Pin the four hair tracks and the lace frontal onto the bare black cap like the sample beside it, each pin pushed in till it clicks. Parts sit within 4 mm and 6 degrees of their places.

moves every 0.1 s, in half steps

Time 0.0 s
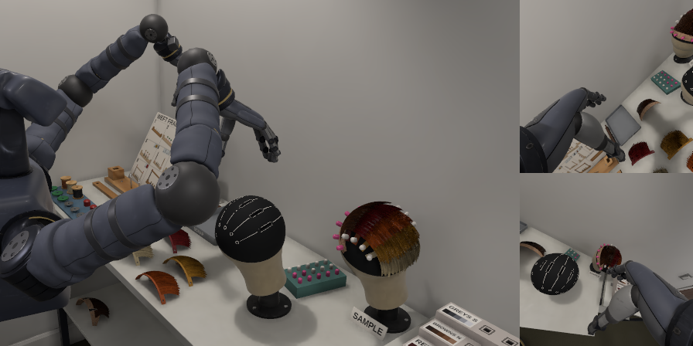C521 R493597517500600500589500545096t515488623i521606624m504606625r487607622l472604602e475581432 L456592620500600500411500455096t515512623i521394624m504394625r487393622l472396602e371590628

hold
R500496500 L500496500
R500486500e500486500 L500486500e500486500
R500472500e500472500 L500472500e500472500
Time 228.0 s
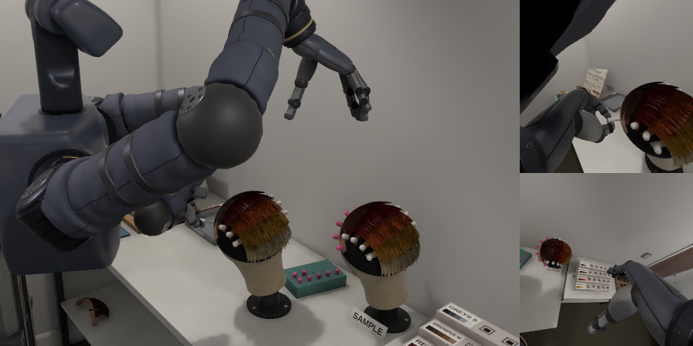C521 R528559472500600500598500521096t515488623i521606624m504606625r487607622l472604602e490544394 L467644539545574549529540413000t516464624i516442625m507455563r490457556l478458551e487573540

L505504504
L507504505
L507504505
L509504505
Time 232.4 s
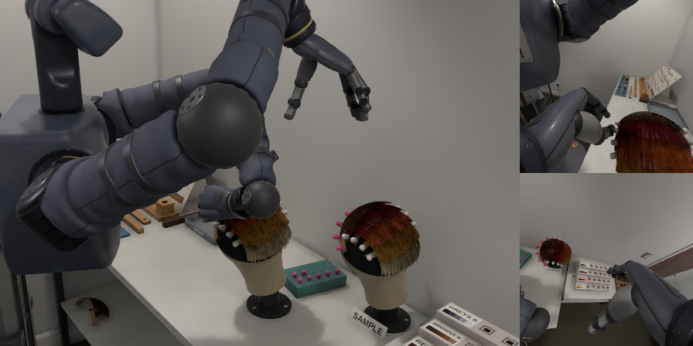C521 R528559472500600500598500521096t515488623i521606624m504606625r487607622l472604602e490544394 L482633530502570571595520477006t515468624i515438625m506456574r490460566l479461559e485564549

L536486496498464489500e497494508
L537488498497464490500e497494509
L538488501499464491500e497496508
L540488502500464489500e499500510
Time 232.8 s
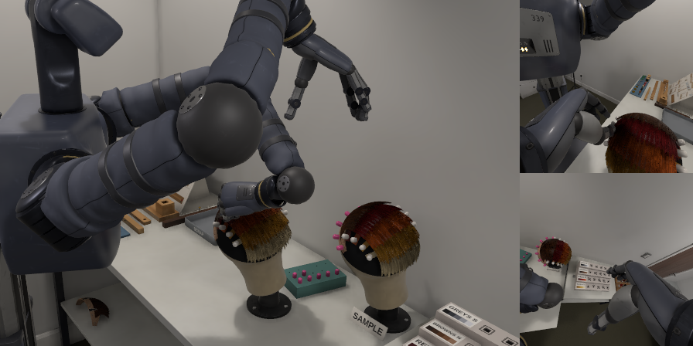C521 R528559472500600500598500521096t515488623i521606624m504606625r487607622l472604602e490544394 L489630529488571569599513504006t515468624i515438625m506456574r490460566l479461559e484563551

L539490503498464489500e498500512
L538492505498464489500
L538492505500464489500
L538494507499464491500
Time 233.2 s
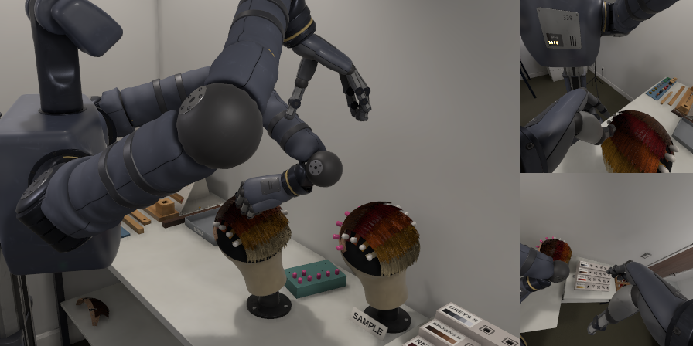C521 R528559472500600500598500521096t515488623i521606624m504606625r487607622l472604602e490544394 L498628530475574563595505531006t515468624i515438625m506456574r490460566l479461559e484564554

L537496509499464491500
L538498512500464489500
L538498514498464489500e498520529
L537500515498464489500e499528533
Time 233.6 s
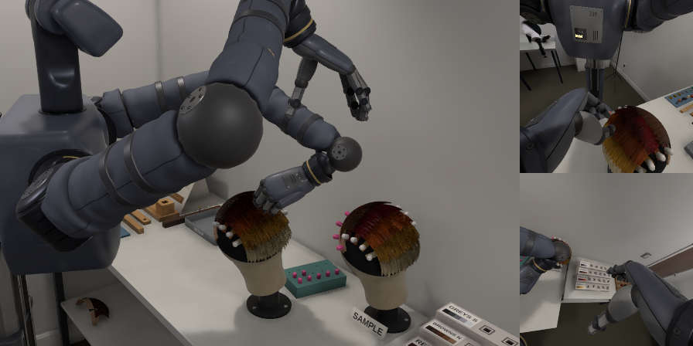C521 R528559472500600500598500521096t515488623i521606624m504606625r487607622l472604602e490544394 L505627532465577554583499556006t515468624i515438625m506456574r490460566l479461559e484568558

L536502519499464491500e499534532
L535504521499464491500e496528530
L534506523498464489500e498522529
L532508522498464489500e495524532
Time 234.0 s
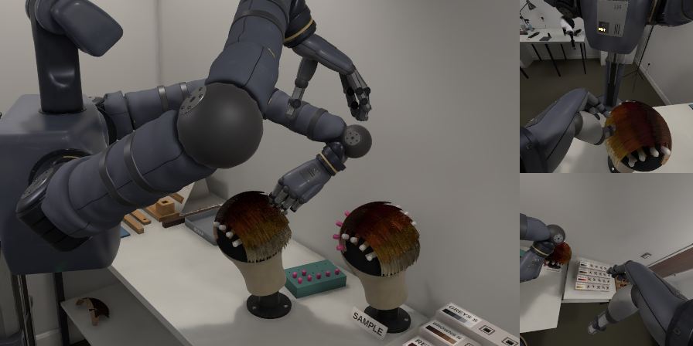C521 R528559472500600500598500521096t515488623i521606624m504606625r487607622l472604602e490544394 L513628535457580542564494576006t515468624i515438625m506456574r490460566l479461559e484574564

L531510526500462489500
L530512528500462489500
L530516530499464491500
L527518531497464490500
